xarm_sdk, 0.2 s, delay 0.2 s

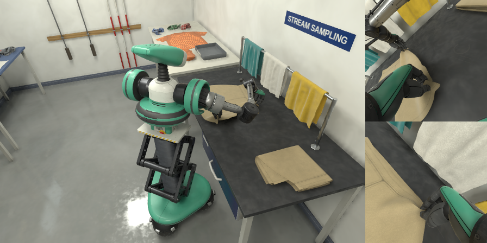R 575 -446 862, 0 0 -100, 79 -61 0, 0, tips 16 34 123, 22 47 125, 3 46 125, -12 46 122, -27 49 109. L 270 -236 872, 0 1 -100, -64 77 1, 0, tips 15 -47 124, 19 -63 125, 4 -60 127, -12 -55 122, -27 -55 109. Base. Camera -910 -623 1830, 69 38 -62, 43 -90 -7
right.set_servo_cartesian([575.0, -446.4, 862.0, -179.9, 0.0, 52.6])
right.set_gripper_position(0)
right.move_thumb(15.8, 33.8, 123.2)
right.move_index(21.5, 46.9, 124.6)
right.move_middle(2.7, 45.9, 124.9)
right.move_ring(-12.4, 46.5, 122.0)
right.move_little(-27.1, 49.0, 109.4)
left.set_servo_cartesian([270.2, -236.4, 871.9, 179.3, 0.5, -140.0])
left.set_gripper_position(0)
left.move_thumb(15.1, -46.9, 124.1)
left.move_index(19.4, -63.1, 125.5)
left.move_middle(4.2, -60.1, 126.8)
left.move_ring(-12.4, -54.8, 122.3)
left.move_little(-27.1, -55.2, 109.4)
base.move(0.0, 0.0, 0.0)

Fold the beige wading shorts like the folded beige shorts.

right.set_servo_cartesian([580.1, -441.1, 877.2, -179.9, 1.6, 51.1])
right.move_thumb(20.7, 71.4, 103.3)
right.move_index(18.4, 25.8, 112.4)
right.move_middle(5.6, 36.4, 118.5)
right.move_ring(-12.4, 46.4, 122.0)
right.move_little(-27.5, 49.4, 109.4)
left.set_servo_cartesian([282.3, -227.6, 904.2, 179.7, -1.4, -139.5])
left.move_thumb(20.9, -85.9, 100.1)
left.move_index(19.8, -40.9, 116.7)
left.move_middle(4.8, -44.8, 119.9)
left.move_ring(-12.0, -53.1, 121.3)
left.move_little(-27.0, -55.3, 109.4)
